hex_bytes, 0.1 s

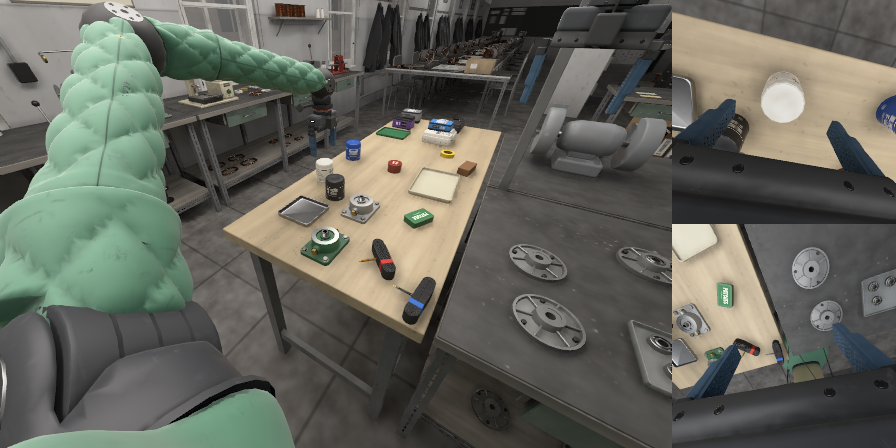R 393 101 468, 0 100 0, 79 0 -62, 110. L -47 354 908, 0 100 0, 55 0 84, 110. Base. Camera 483, 0 62 79, 100 0 0

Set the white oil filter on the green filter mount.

8008008008008008000007EE7FD8B4800800800217800800800
